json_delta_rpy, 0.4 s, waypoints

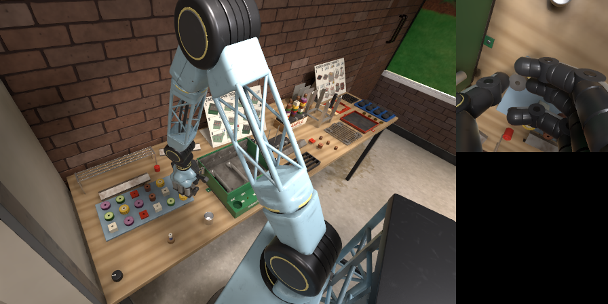R 544 -145 132, 1 -16 -99, -10 98 -17, 20, tips 0 -42 176, 30 -11 159, 0 2 170, -30 -19 145. Base. Camera 106 316 947, 37 -63 -68, -82 -57 9

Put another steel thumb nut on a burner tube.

{"arm": {"position": {"x": 0.5, "y": -137.1, "z": 31.6}, "rotation": {"roll": -0.2, "pitch": -0.1, "yaw": 1.9}, "grip": 0.04, "thumb": {"thumb_x": 0.0, "thumb_y": 10.4, "thumb_z": -1.5}, "index": {"index_x": 0.0, "index_y": -0.1, "index_z": -0.2}, "middle": {"middle_x": 0.0, "middle_y": -9.0, "middle_z": -4.9}, "ring": {"ring_x": 0.0, "ring_y": -0.4, "ring_z": 0.6}}}
